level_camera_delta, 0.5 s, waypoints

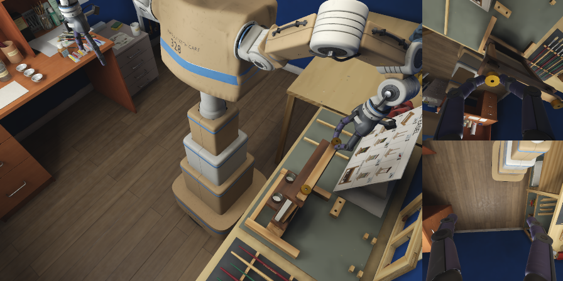R -452 558 841, 0 100 0, 73 0 -68, 126, tips 0 -74 146, 0 74 147. L 340 699 524, -30 95 10, -13 6 -99, 22, tips 0 19 146, 0 -19 146. Base. Camera 1100, -5 79 62, 100 6 0

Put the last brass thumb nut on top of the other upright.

R499500500500500500500 L498500500494513478485t500494498i500508498 B500500500
